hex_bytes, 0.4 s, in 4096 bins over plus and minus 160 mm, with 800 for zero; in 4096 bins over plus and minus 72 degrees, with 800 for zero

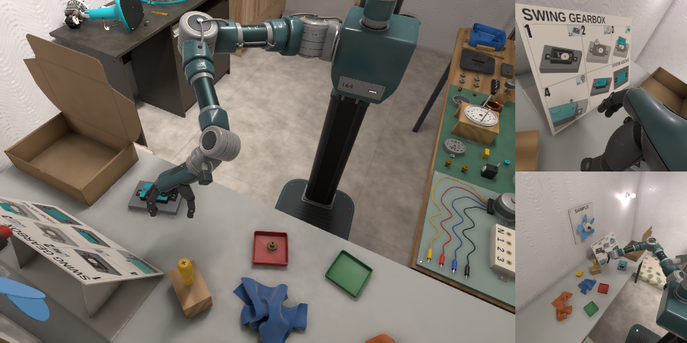R -177 690 448, -8 95 -30, -100 -7 4, 73, tips 15 3 124, 23 90 125, 6 91 125, -10 40 66, -21 39 59. Base. Camera 1645, 4 76 65, 100 -5 0

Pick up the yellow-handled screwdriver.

CB268F7748836CF6903AB800800800800800800800800800800800800800800800800800800
